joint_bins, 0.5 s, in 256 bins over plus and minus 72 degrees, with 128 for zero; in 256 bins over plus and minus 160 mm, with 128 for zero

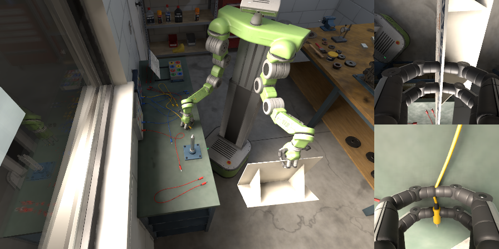R joints 1 -29 39 85 141 117 -41, 372 -204 -5, 0 -1 -100, -100 -2 0, 0, tips 18 -5 129, 18 4 128, -18 10 128, -18 -11 128. L joints 46 -18 90 45 110 159 -70, 366 493 240, 0 1 -100, 70 72 1, 0, tips 18 13 129, 18 -2 128, -18 -2 129, -18 13 129. Torso joints 756. Base. Camera 1126 437 1250, -48 -41 -78, -64 77 -1

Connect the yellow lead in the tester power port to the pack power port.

129 125 137 132 120 142 123 1 128 128 128 128 128 128 128 128 128 128 129 128 128 128 128 128 128 128 128 0 128 128 128 128 128 128 128 128 128 128 128 128 128 128 128 128
